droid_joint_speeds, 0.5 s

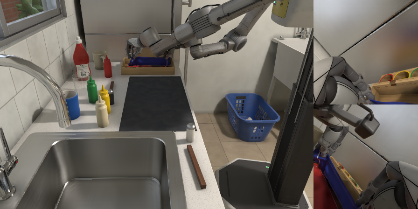R joints 21 15 -47 92 -38 -94 88, 628 -185 990, 34 -29 -89, 68 -58 45, 0, tips 17 42 135, 25 55 136, 7 54 137, -11 51 132. L joints 64 6 -87 38 7 -7 77, 812 -146 990, 31 -25 -92, -72 58 -39, 0, tips 17 -44 134, 25 -58 135, 6 -58 135, -11 -52 131. Torso joints 924. Base. Camera 431 1155 1400, 16 -87 -47, -98 -18 0

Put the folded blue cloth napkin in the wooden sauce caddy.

[0.01, -0.08, 0.09, 0.01, 0.32, 0.03, -0.13, 1.00, 0.000, 0.000, 0.000, 0.000, 0.000, 0.000, 0.000, 0.000, 0.000, 0.000, 0.000, 0.000, 0.18, 0.03, -0.56, 0.04, 0.58, -0.02, 0.05, 1.00, 0.000, 0.000, 0.000, 0.000, 0.000, 0.000, 0.000, 0.000, 0.000, 0.000, 0.000, 0.000, -0.001, 0.000, 0.000, 0.000]
